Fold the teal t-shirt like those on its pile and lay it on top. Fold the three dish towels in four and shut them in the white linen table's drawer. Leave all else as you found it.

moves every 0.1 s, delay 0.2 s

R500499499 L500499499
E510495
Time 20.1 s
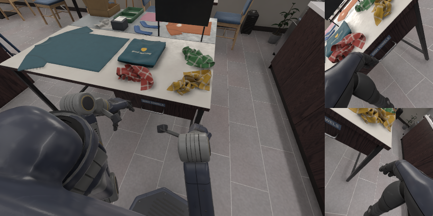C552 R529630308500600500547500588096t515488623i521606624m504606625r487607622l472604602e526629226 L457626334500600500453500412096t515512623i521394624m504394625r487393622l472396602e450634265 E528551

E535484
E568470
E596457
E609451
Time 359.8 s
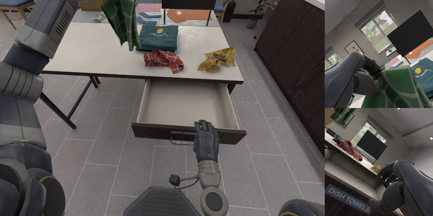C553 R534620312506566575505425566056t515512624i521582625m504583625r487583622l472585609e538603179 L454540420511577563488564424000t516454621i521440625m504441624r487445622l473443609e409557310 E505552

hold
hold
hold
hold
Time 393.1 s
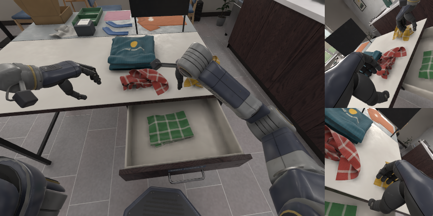C553 R517596361501599515503485599052t515513624i521580625m504581625r487581622l472583609e580588302 L439580331521594528445534424052t515487624i521420625m504419625r487419622l472417610e385598254 E505552

R464522514491501501500 L485499500500501500500
R472518511493501501500 L488500500500501500500
R481513508495500501500 L492500499500501500500
R491507503
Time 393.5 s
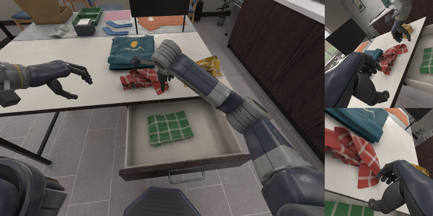C553 R499607367500600498505502600052t515513624i521580625m504581625r487581622l472583609e564585307 L431580332521594527443534425052t515487624i521420625m504419625r487419622l472417610e386598252 E505552

R498501500500500500500
L501499499
hold
hold
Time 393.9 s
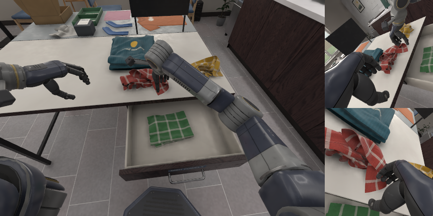C553 R495609368500600495505505600052t515513624i521580625m504581625r487581622l472583609e558584308 L429580331521594527442534426052t515487624i521420625m504419625r487419622l472417610e386598251 E505552

hold
hold
L502499499
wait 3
R501503499
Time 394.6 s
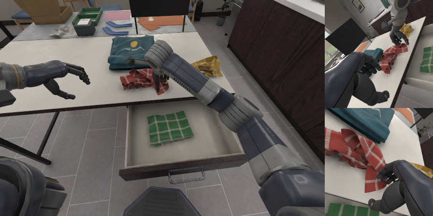C553 R495609368500600495505505600052t515513624i521580625m504581625r487581622l472583609e559584308 L429580332521594527442534426052t515487624i521420625m504419625r487419622l472417610e386598251 E505552

R501506499
R502510500
R502512500
R502513500
R502513500
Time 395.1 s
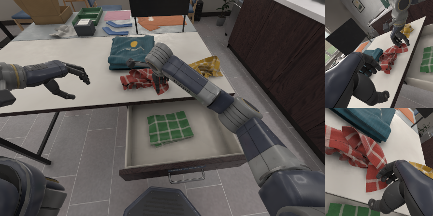C553 R495612369500600495505505600052t515513624i521580625m504581625r487581622l472583609e559586308 L429580332521594527442534426052t515487624i521420625m504419625r487419622l472417610e386598251 E505552

R502514500
R502513499
R502511499
R501507500
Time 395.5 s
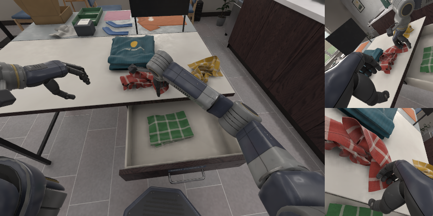C553 R496618369500600495505505600052t515513624i521580625m504581625r487581622l472583609e559589306 L429580332521594527442534426052t515487624i521420625m504419625r487419622l472417610e386598251 E505552

hold
hold
R501501498
hold
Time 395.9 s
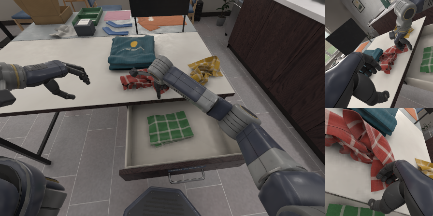C553 R496622369500600495505505600052t515513624i521580625m504580625r487581622l472583609e560591305 L429580332521594527442534426052t515487624i521420625m504419625r487419622l472417610e386598251 E505552

R501501495
R501501492501499500500e505501499
R502502489505499500500i500500501
R502503488508499500500m501500501
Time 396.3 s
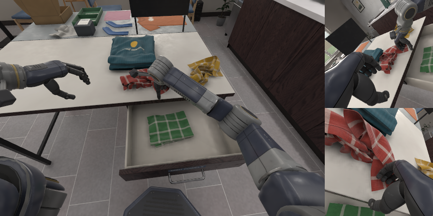C553 R496622369500600496505504600052t515513624i521580625m504580625r487581622l472583609e560591305 L429580332521594527442534426052t515487624i521420625m504419625r487419622l472417610e386598251 E505552

R502504488510499500500
R502505489511499499500
R501505489511499499500
R501505490511499500500
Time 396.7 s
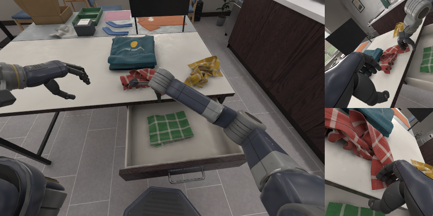C553 R496623365500600509503491599053t515513624i521581626m505581626r487581622l472583609e565595303 L429580332521594527442534426052t515487624i521420625m504419625r487419622l472417610e386598251 E505552

R502505490511499500500i500499499
R502505490511499500500m499498499
R501505491511499500500e508509492
R501505491511500500500m499497499e508508492
